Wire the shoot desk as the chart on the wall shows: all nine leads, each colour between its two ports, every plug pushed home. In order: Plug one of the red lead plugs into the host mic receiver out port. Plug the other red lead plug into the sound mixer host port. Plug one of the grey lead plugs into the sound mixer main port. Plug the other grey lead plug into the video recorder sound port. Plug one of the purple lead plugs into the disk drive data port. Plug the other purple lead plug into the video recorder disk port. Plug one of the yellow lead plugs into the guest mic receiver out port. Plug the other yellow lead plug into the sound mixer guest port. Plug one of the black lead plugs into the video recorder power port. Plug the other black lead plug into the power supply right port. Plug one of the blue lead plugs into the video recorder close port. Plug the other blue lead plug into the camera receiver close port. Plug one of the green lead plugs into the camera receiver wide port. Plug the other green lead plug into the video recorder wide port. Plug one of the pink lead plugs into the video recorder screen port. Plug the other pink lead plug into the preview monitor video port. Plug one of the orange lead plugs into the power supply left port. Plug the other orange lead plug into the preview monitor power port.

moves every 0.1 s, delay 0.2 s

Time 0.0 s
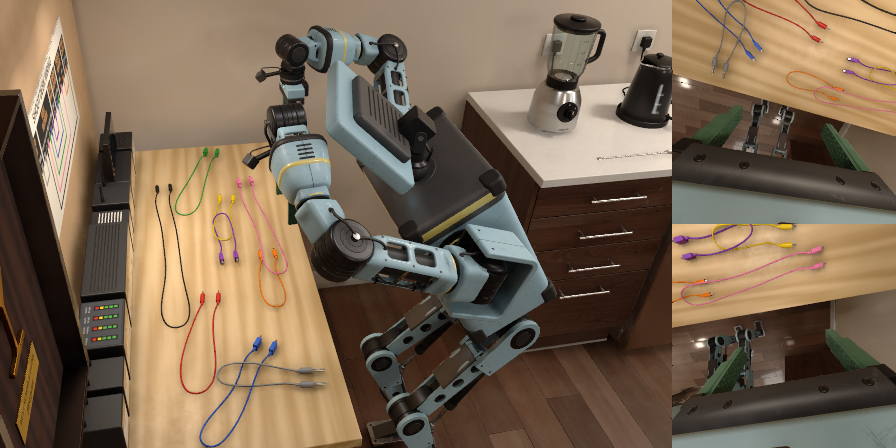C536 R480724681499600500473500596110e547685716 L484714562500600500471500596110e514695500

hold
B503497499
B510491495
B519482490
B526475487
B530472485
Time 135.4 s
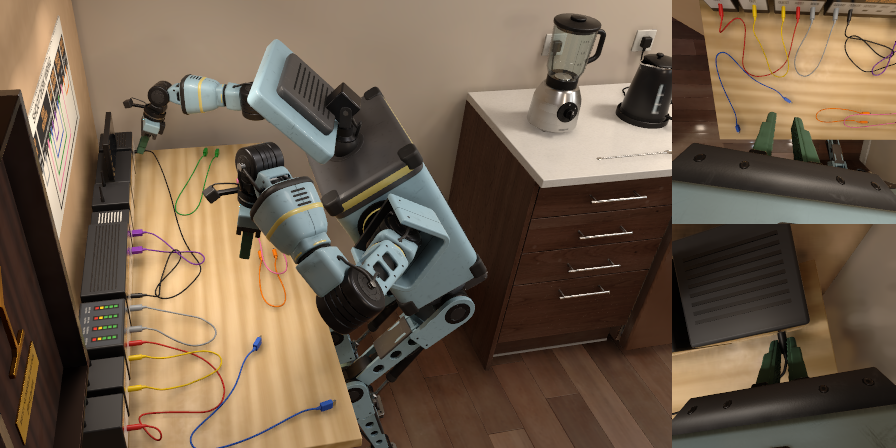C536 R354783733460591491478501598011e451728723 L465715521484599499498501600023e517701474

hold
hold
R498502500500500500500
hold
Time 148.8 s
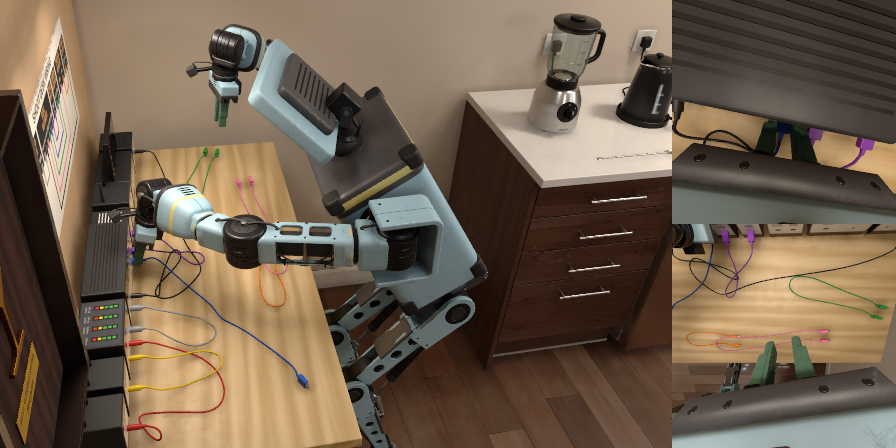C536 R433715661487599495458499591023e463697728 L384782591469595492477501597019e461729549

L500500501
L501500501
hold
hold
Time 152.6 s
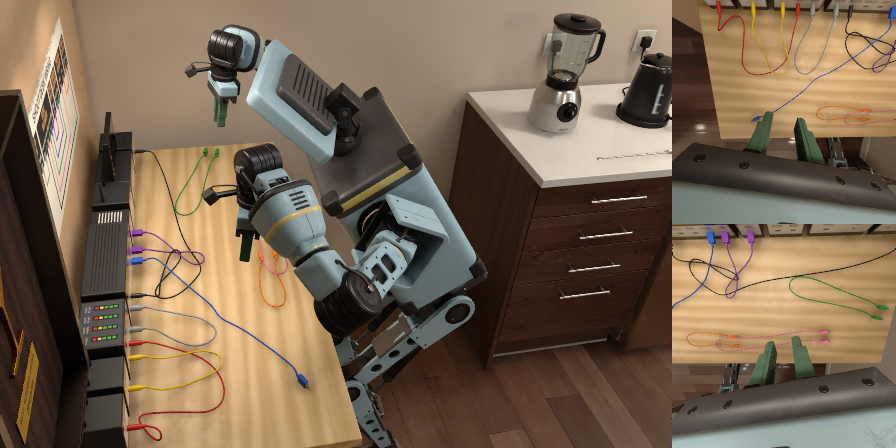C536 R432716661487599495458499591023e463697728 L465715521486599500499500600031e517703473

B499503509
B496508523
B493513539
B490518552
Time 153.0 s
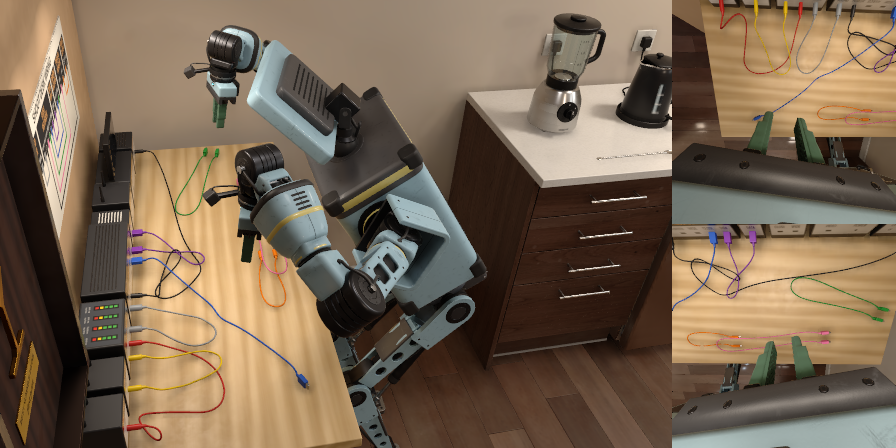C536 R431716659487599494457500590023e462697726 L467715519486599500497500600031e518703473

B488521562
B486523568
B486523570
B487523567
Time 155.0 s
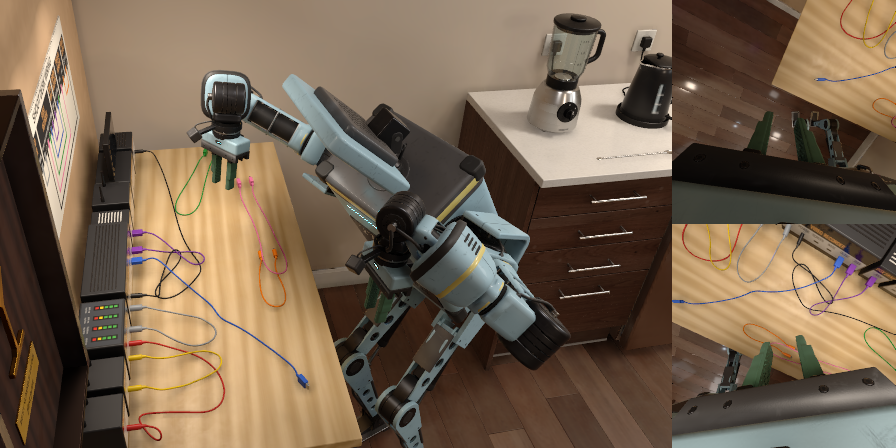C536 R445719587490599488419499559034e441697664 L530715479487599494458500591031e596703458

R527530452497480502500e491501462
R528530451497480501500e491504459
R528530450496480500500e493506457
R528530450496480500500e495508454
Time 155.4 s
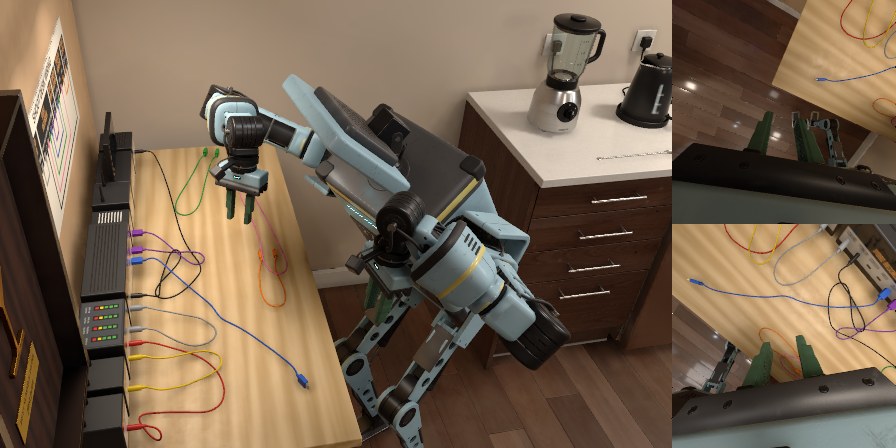C536 R458733565493598481405499531034e436698645 L530715479487599494458500591031e596703458

R528530451496480501500e497510453
R528529451496480500500e499513453
R528529451496480500500e502516452
R528530451496480500500e505518452
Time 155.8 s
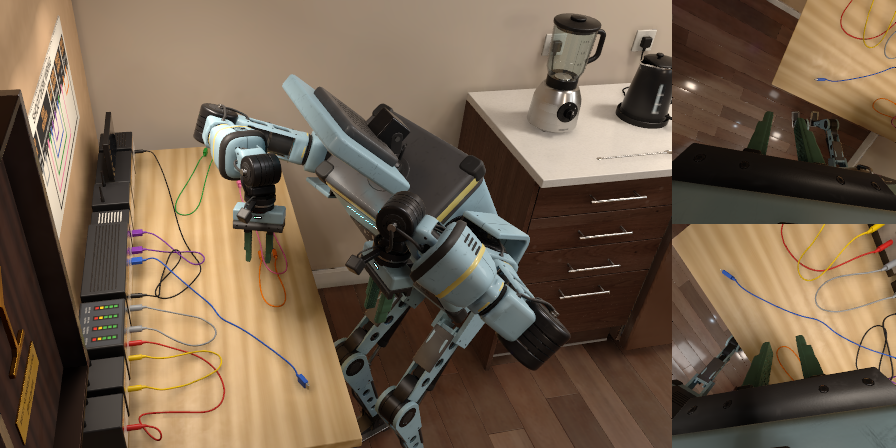C536 R471746544499597475400500501034e436702625 L530715479487599494458500591031e596703458

R528530451496480499500e508519453
R528529451496480499500e511521454
R528530452496480499500e513523455
R526530455497482499500e516522459
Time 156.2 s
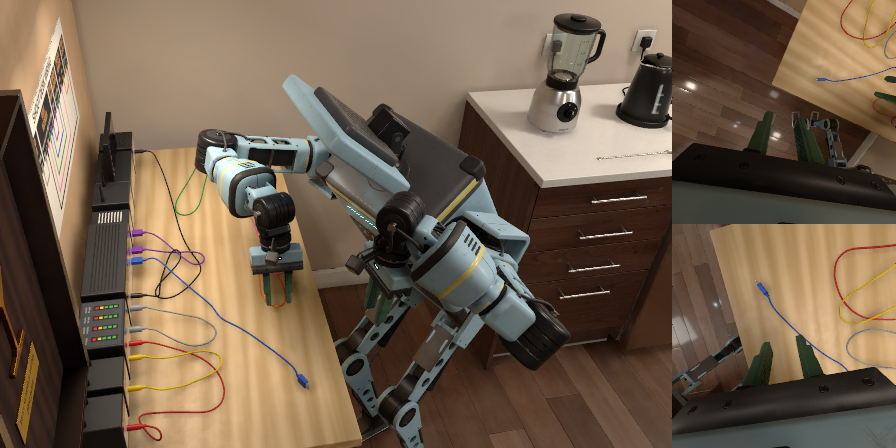C536 R483757526507596472403500475034e438708609 L530715479487599494458500591031e596703458

R523530460497484499500
R517529469497488499500
R512528478498493499500
R508525484499496500500
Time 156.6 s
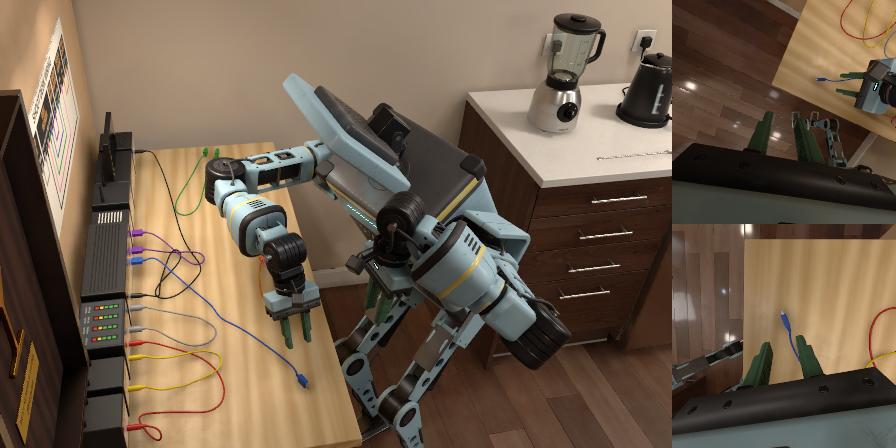C536 R495772507517594472414500450034e447720589 L530715479487599494458500591031e597703458

R506521489499497500500
R502512494
hold
hold
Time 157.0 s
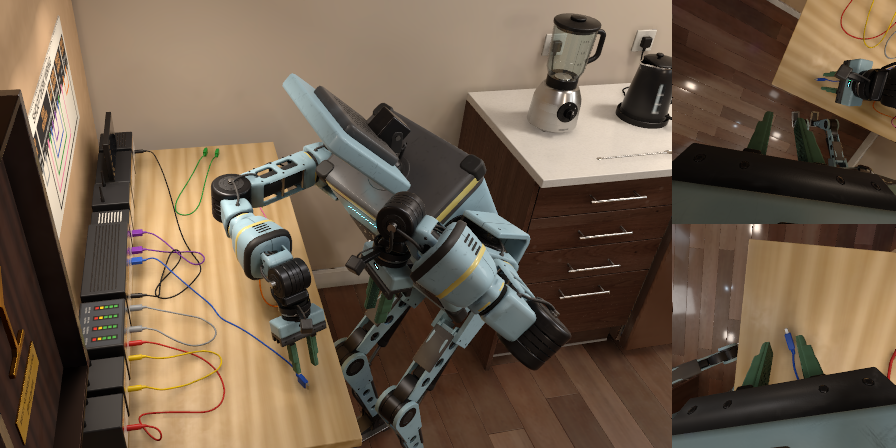C536 R498781502519594471416500446034e450726585 L530715479487599494458500591031e597703458

R500500501
R500501500501500499488
R497503498503499495500
R495506497506498491500
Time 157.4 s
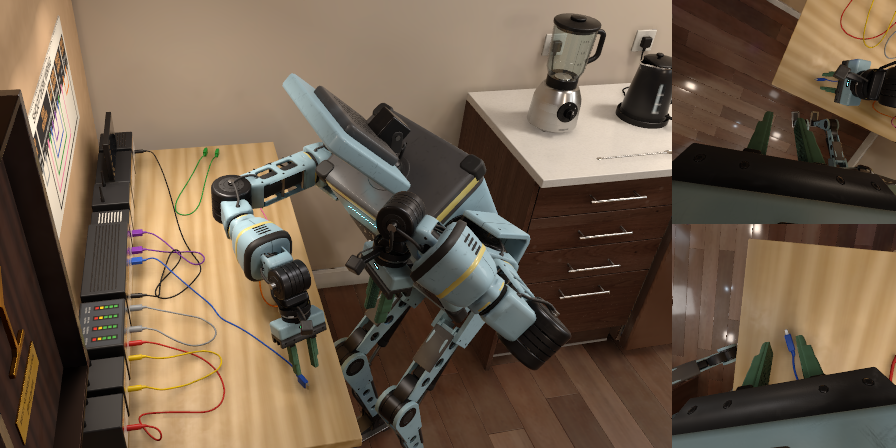C536 R498781502519594472416501446033e450726585 L530715479487599494458500591031e597703458

R492509496508497487500
R492511496509496485500
R494511497507497488500
R497510498504498494500
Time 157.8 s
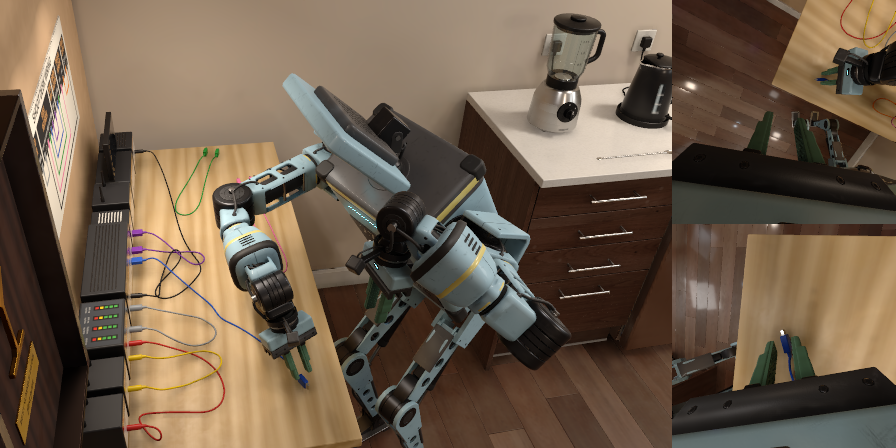C536 R495784501534592482419518444022e451731584 L530715479487599494458500591031e597703458

R499510499502499498500e503503497
R500510500501500499500
R502507502503500496500
R505507503506500492500
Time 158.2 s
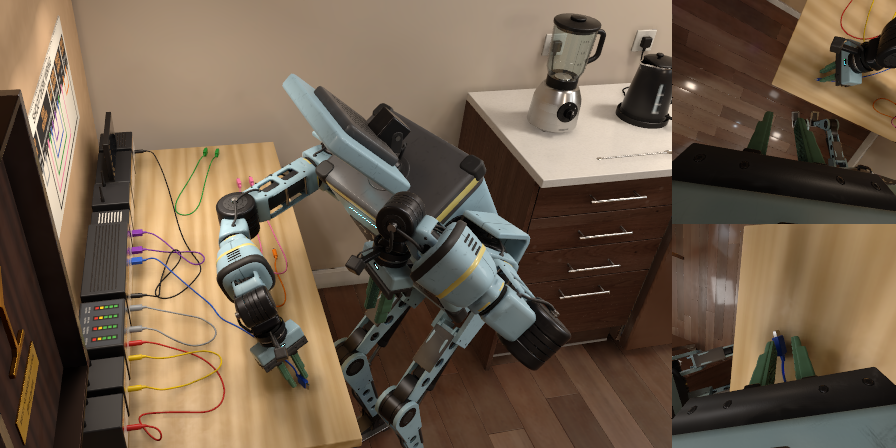C536 R494788500542590488423529443022e454736581 L530715479487599494458500591031e597703458

R506509504508500490500
R506511504507501491500
R505511503501501499500
R502509501494501509500
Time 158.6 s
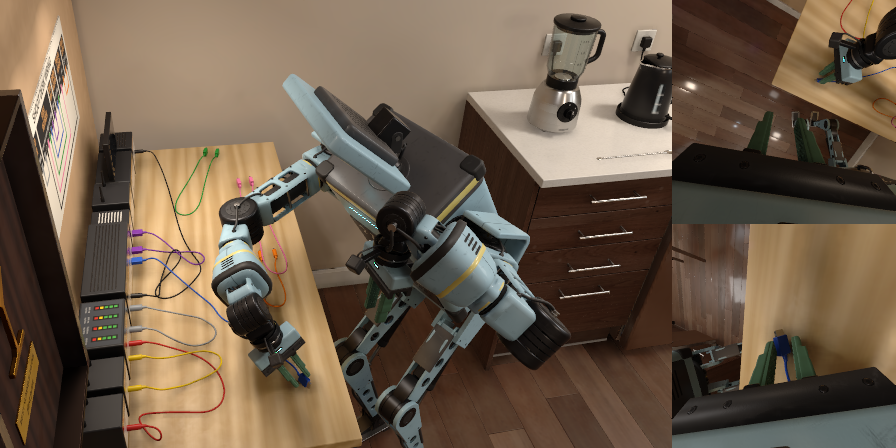C536 R496789502555584497428545447024e456740579 L530715480487599494458500591031e596703458

R502506502491500514500
R502506502490500516500e489487510
R502506502490500516500e491485508
R502506502491500515497
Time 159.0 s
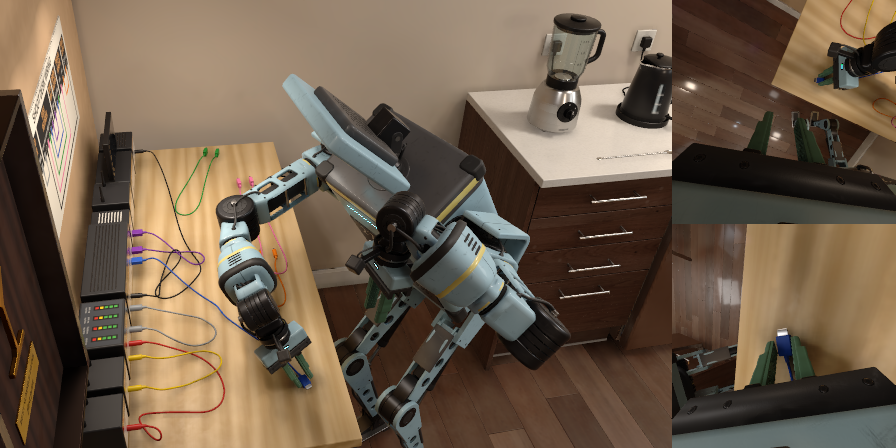C536 R497790502543590488423529444022e454739582 L530715479487599494458500591031e596703458

R501505502492500513500
R501504503493500510500
R501503503496500506500
R500502502499500502490
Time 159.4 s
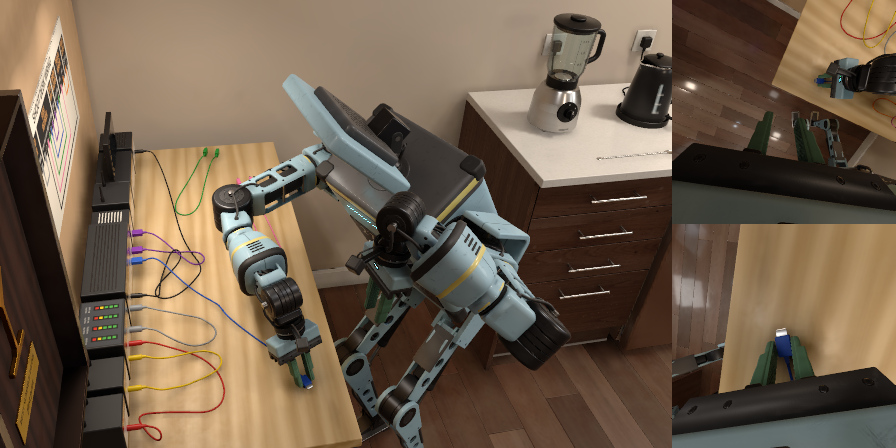C536 R497792502523594475419504441020e450733585 L530715479487599494458500591031e597703458

R500502501500500500490
R500502501501500500490
hold
hold
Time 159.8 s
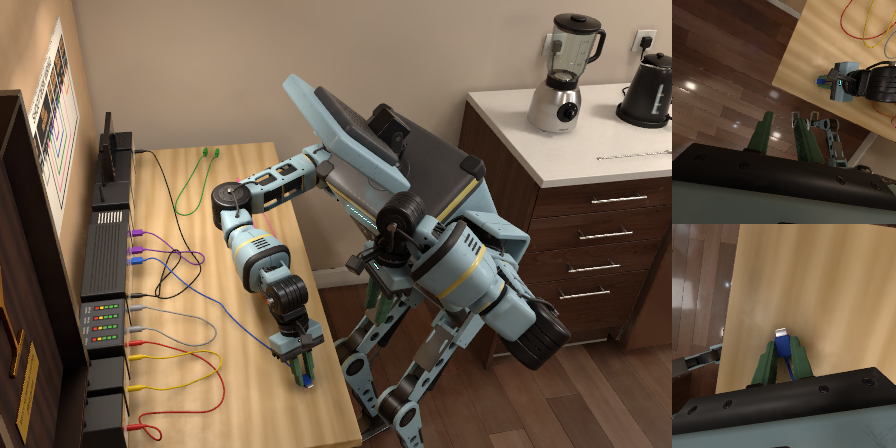C536 R497792503520594472419500441019e450732585 L530715479487599494458500591031e597703458

R498489503500501500500
R496475505500502500500
R494462507500503500500e493476509
R491459511500505500500e492472512
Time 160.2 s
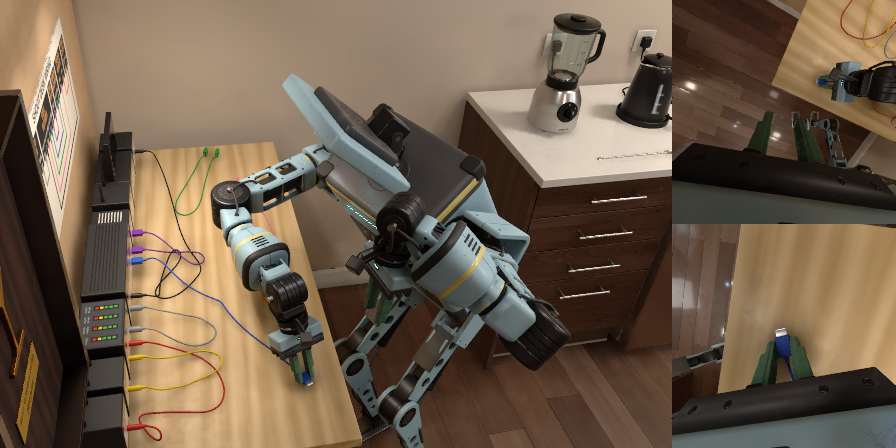C536 R497787504520594472418500442019e449729587 L530715479487599494458500591031e596703458

R484466520500509500500
R477477529501513500500
R470489538501516500500
R465495544500517500500
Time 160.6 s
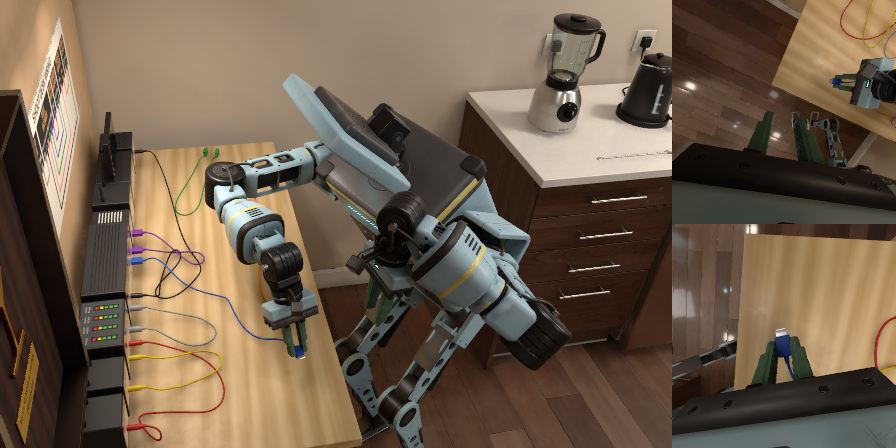C536 R491773510517594470413500451019e445721592 L530715479487599494458500591031e597703458

R461499548500519500500e480496556
R459499550500520500500e485493558
R459500551501521500500
R459499551501521500500
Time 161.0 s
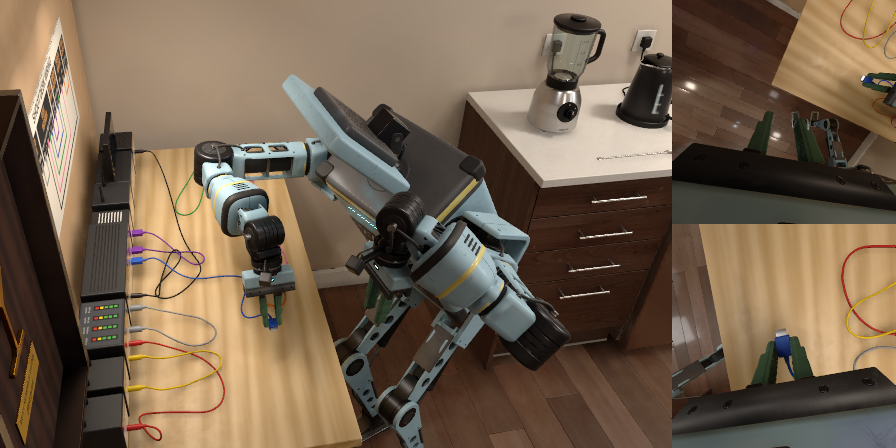C536 R475771529508594466403500476019e435718612 L530715479487599494458500591031e596703458

R459500552501520500500
R459499551500520500500e503500562
R459499551500521500500e508500559
R460499552501521500500e512502556
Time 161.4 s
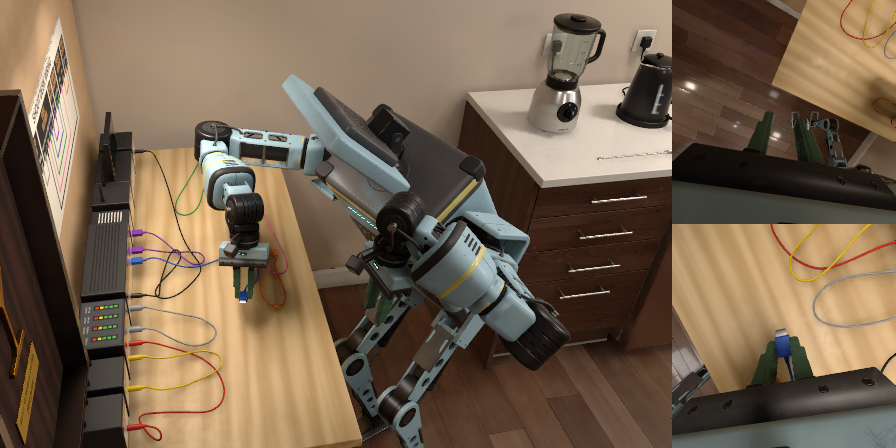C536 R457771551498594465400500507019e431718639 L530715479487599494458500591031e596703458

R460500552501520500500e516505554
R459499551500520500500e518506551
R459500552500521500500e521506547
R459499552501521500500
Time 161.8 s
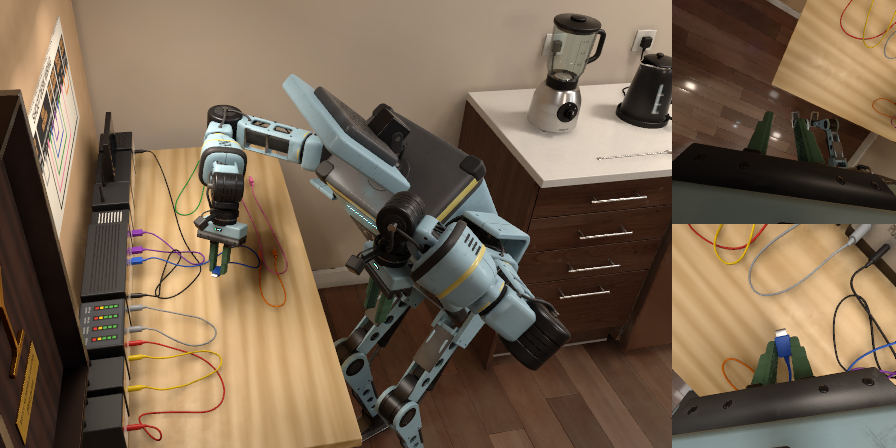C536 R438770573488594468407501537019e436719664 L530715479487599494458500591031e597703458

R459499552501521501500
R460499552501520501500
R459499552500521500500
R460499552500521500500
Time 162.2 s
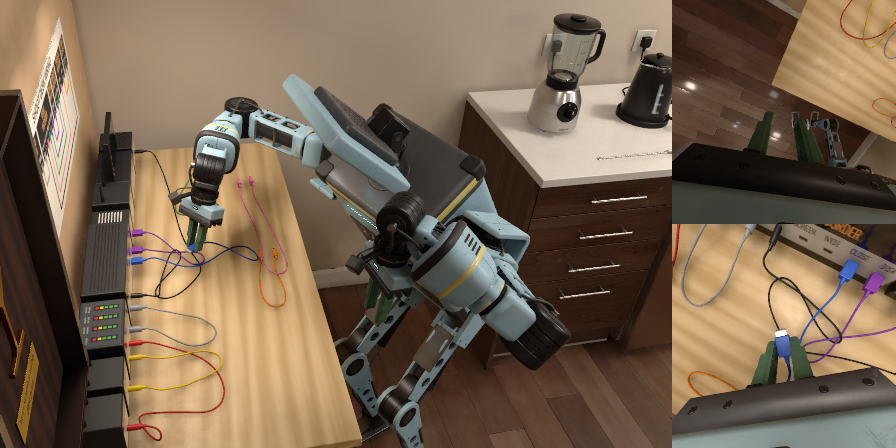C536 R417770598477594474426500567019e447723687 L530715479487599494458500591031e597703458

R460499552500521500500
R460499553500520500500
R461499552501520501500
R463500549501519501500
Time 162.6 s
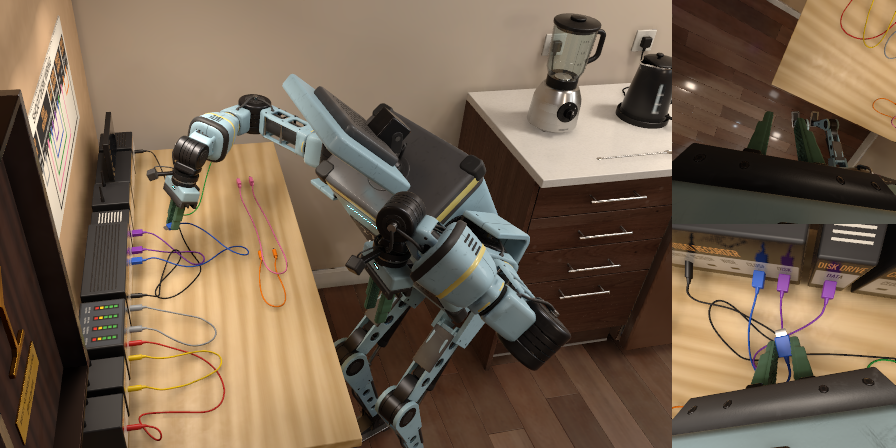C536 R402770617472594481447501585019e453725694 L530715479487599494458500591031e597703458

R468505541500516500500
R475509532500512500500
R482515524501509501500
R487518517500506501500
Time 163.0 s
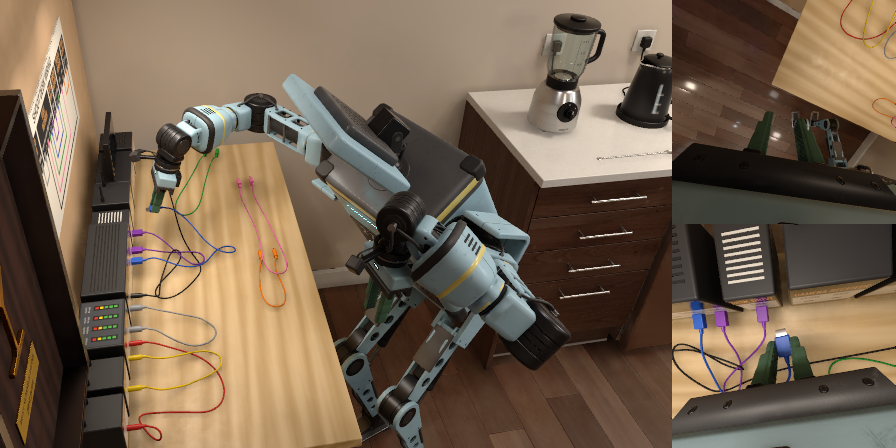C536 R385772638468594490472501596019e457726698 L530715479487599494458500591031e597703458

R491519512500504500500
R494518508500502500500
R497512504
hold
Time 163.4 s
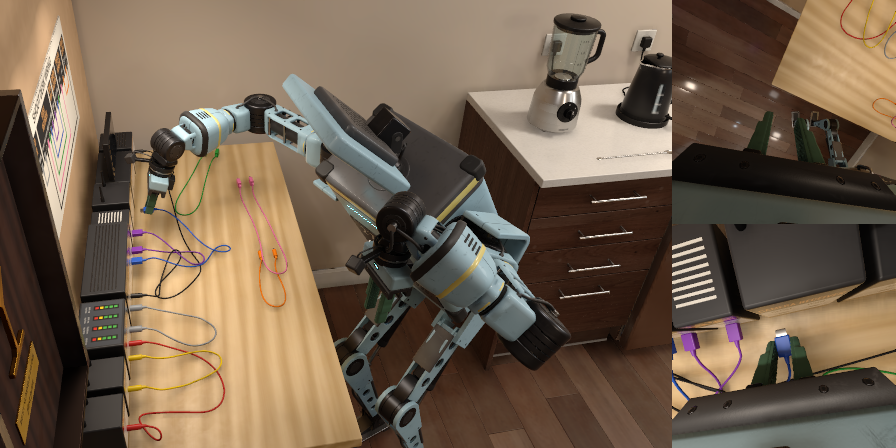C536 R380780644467594492478500598019e457727698 L530715479487599494458500591031e597703458

hold
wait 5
R499500500
R498502501500500501500
R496504501
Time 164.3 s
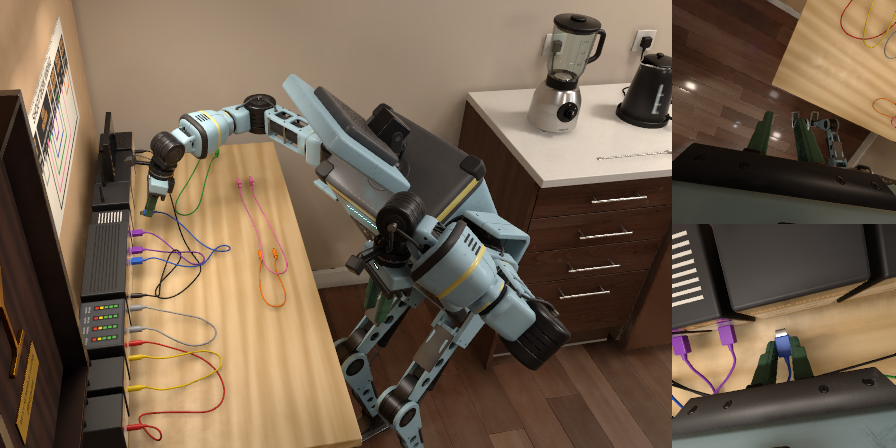C536 R380781644466594492478500598019e457727698 L530715479487599494458500591031e597703458

R496505501500501501500
R496503501
R496501500
R495500499
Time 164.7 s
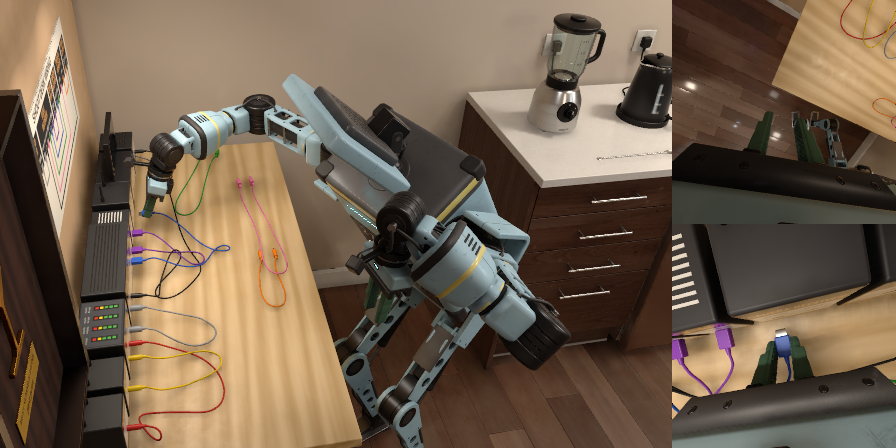C536 R379782644465593492479500598019e457727698 L530715479487599494458500591031e597703458

R495500498
R495501499
R495501499
R495501499
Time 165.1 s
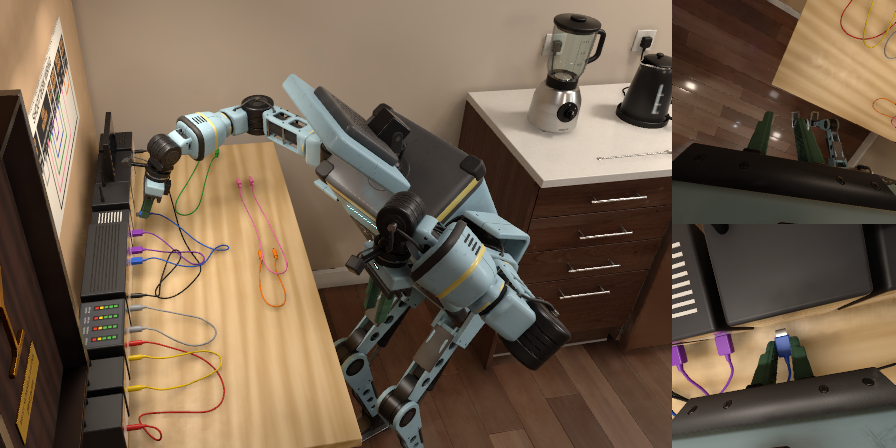C536 R377782644465593493479500598019e455727697 L530715479487599494458500591031e597703458

R495501499
R495501499
R494499499
R494499499
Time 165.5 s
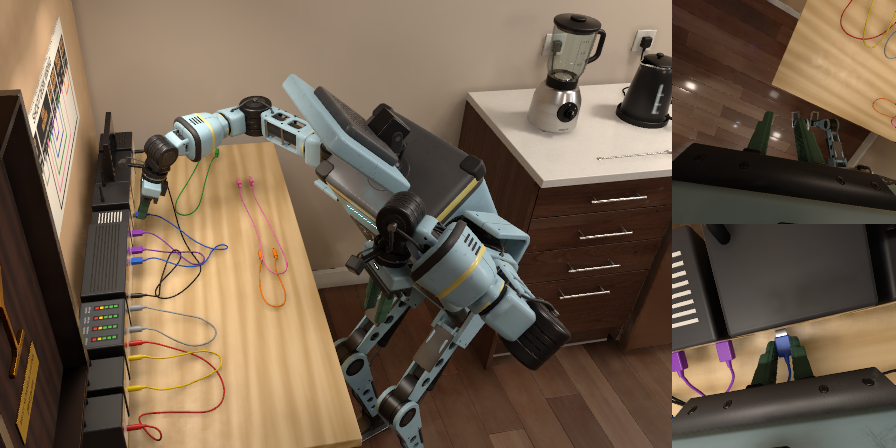C536 R374783644465593493479500598019e454727695 L530715479487599494458500591031e596703458

R493499499
R492499499
R490499499
R490499499
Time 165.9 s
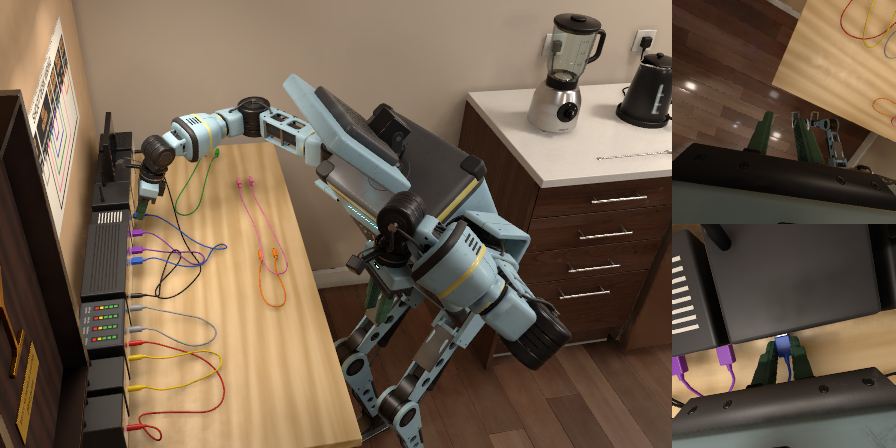C536 R374783643466594493479500598019e453727694 L531715479487599494458500591031e597703458

R490499499
R489499499
hold
R489499499
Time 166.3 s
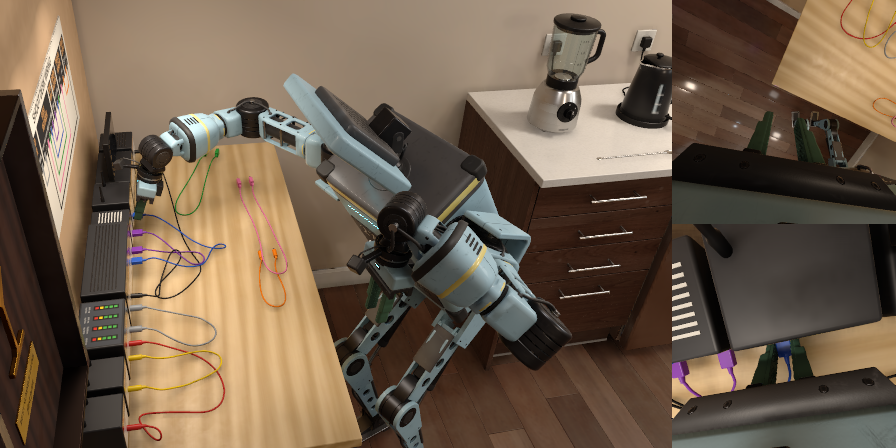C536 R373783643467594493479500598019e452727693 L531715479487599494458500591031e596703458

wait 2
R495499500
R500499501
R501499500
hold
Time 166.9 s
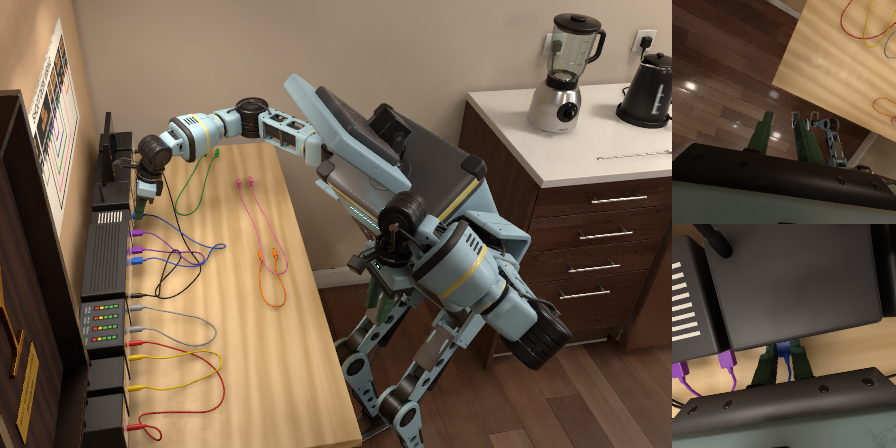C536 R373783643467594493479500598019e452727693 L531715479487599494458500591031e597703458

hold
R500499500500500500515
R500499500500500500512
hold
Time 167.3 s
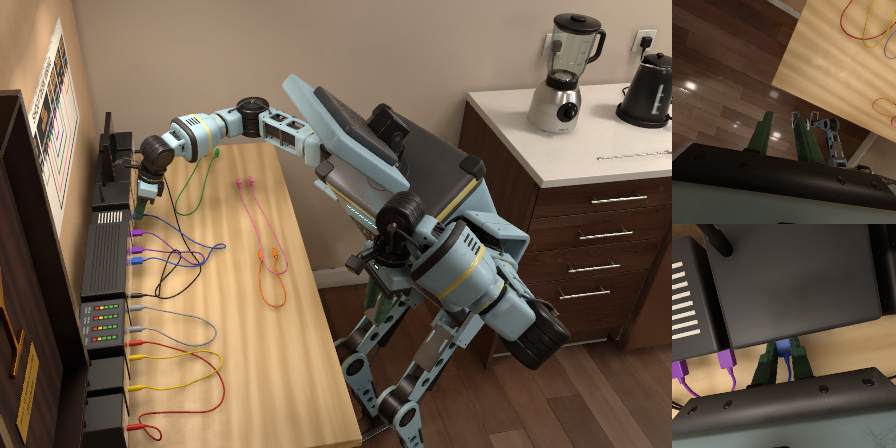C536 R373783643465593493479500598019e453727694 L530715479487599494457500591031e596703458

hold
hold
hold
R501494501
R501483501
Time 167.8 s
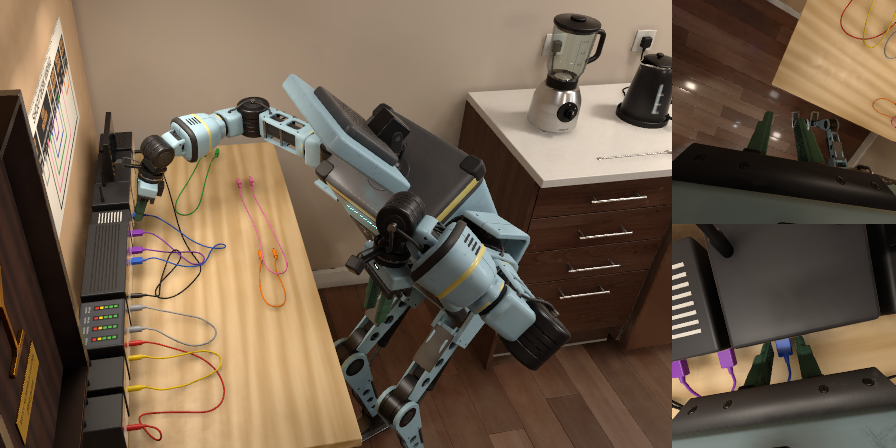C536 R373783643465593493479500598031e453727694 L530715479487599494458500591031e597703458

R505475501
R514472502
R525475505
R535480507
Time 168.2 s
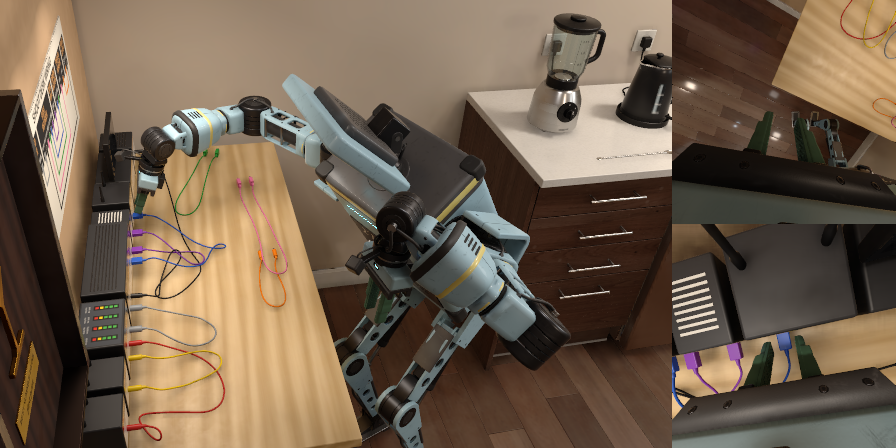C536 R375774644465593493479500598031e455726696 L530715479487599494458500591031e597703458

R536486507
R529490506
R518494503
R508498501
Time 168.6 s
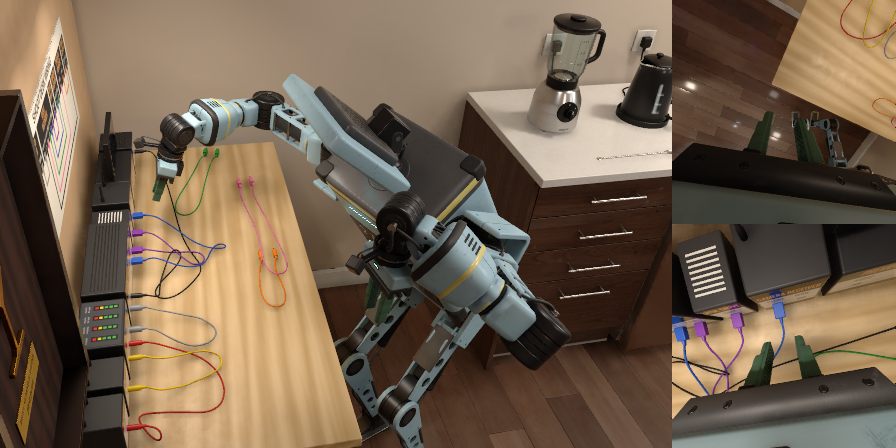C536 R388767647465593493479500598031e462726703 L530715479487599494458500591031e596703458

hold
R500500500
hold
B500499496
B499496485
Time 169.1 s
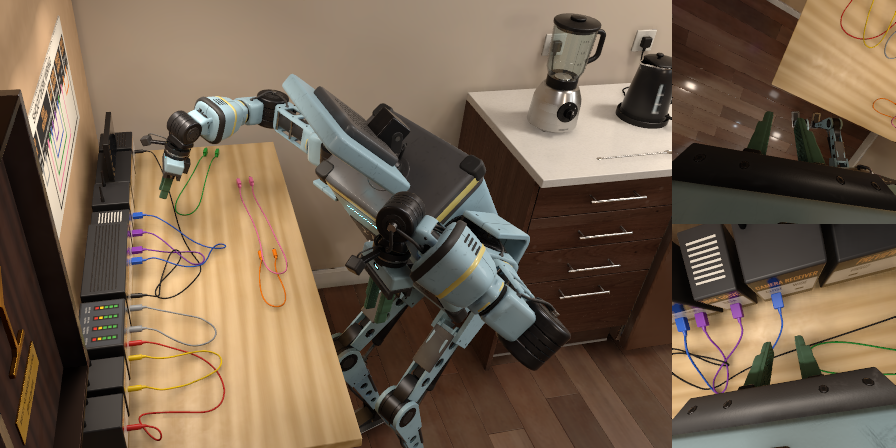C536 R391766647465593493479500598031e465725705 L530715479487599494458500591031e597703458

B498491469
B496487454
B495484443
B494481435
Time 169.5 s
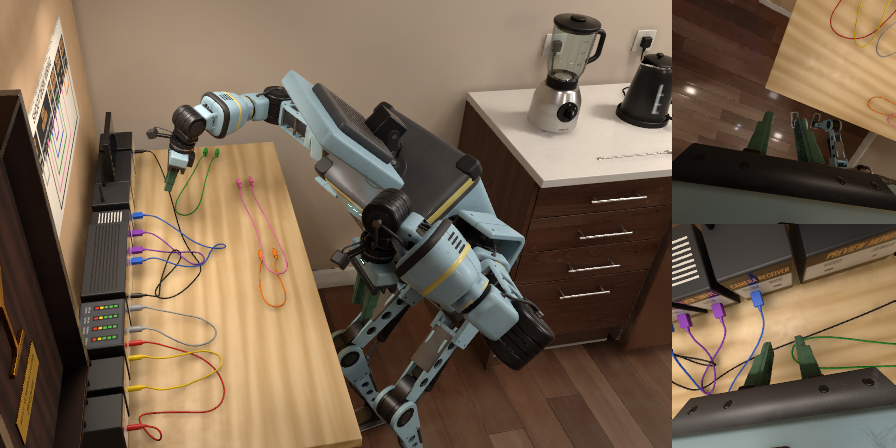C536 R394766660465593495485500599031e469725711 L522715484487599495463500593031e589703458

B494480431
B494481430
B495482435
B495484443
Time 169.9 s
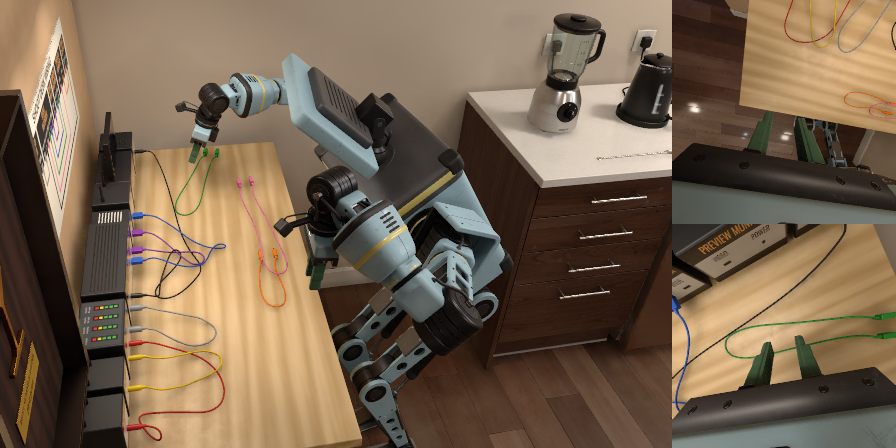C536 R407766702464593502505500600031e489725735 L497715504486599498482500598031e560703464

B496488456
B498492470
B499496486
hold
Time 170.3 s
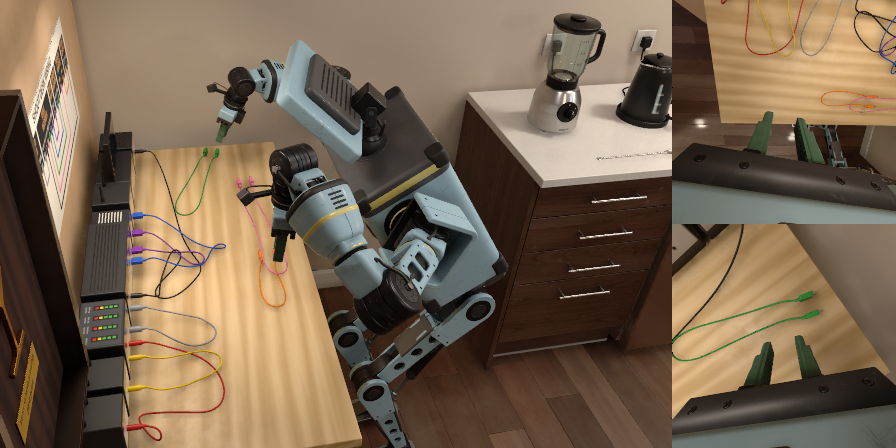C536 R423766733465593507521500598031e512725754 L481715523486599500498500600031e534703475

hold
hold
hold
hold
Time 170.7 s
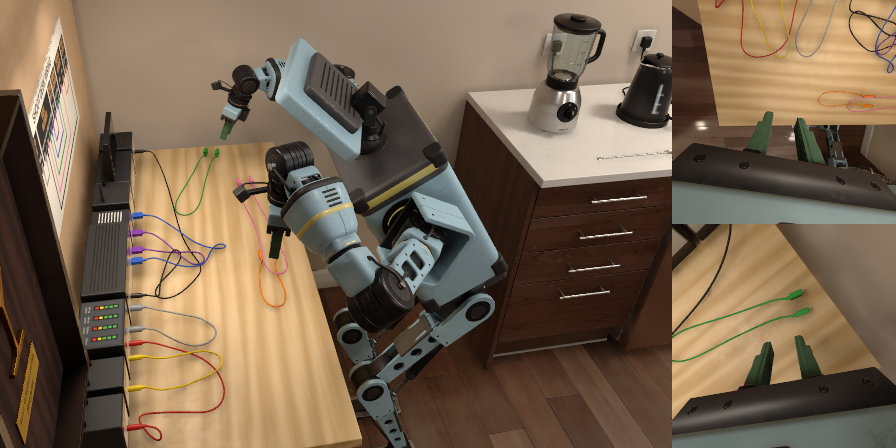C536 R424766734465593508522500598031e515725756 L480715524486599500499500600031e531703476

R497501503500507500503
R493502507500515500500
R488504511500524500500
R485506514500531500500
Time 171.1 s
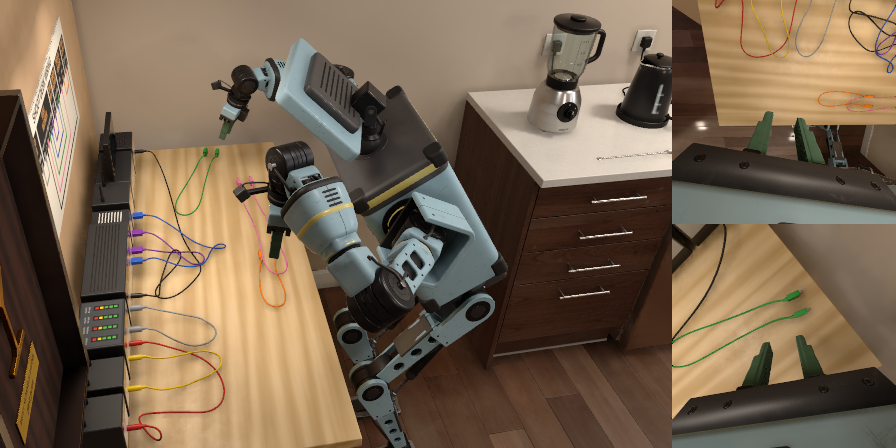C536 R423766736466593511532500595034e513725756 L480715524486599500499500600031e531703476

R485506514500535499500
R485506515500536499500
R485506515500536500500
R485506514500535500500
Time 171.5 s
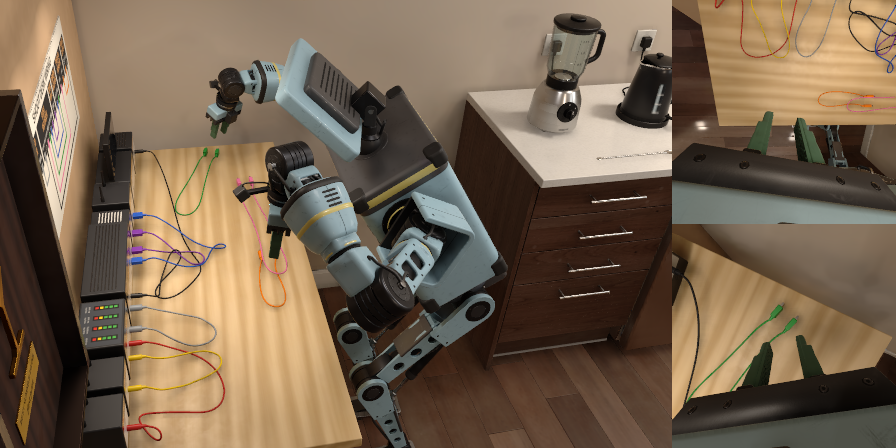C536 R416769742477594526574500568034e501726752 L480715524486599500499500600031e531703476

R485506514500535500500
R486507513500534500500e470499485
R486512512500530500500
R487516511500525500500
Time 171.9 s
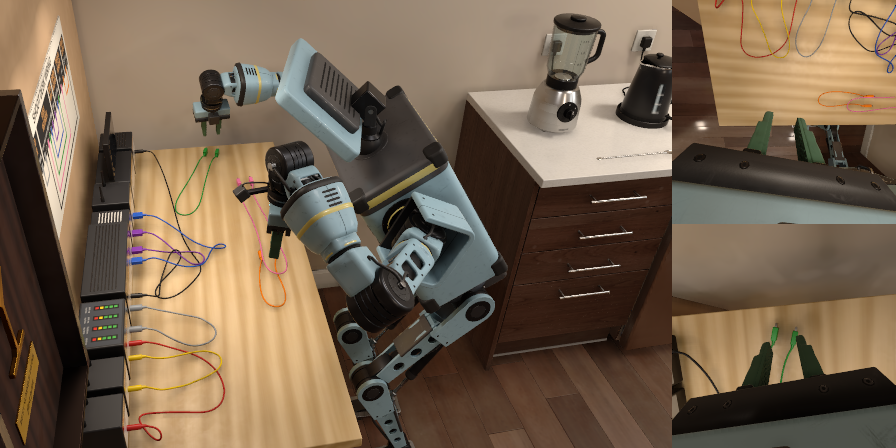C536 R410772748493594533598500522034e489726746 L480715524486599500499500600031e531703476

R489521509501519500500
R491520507501513501500
R495512504500506501500
hold
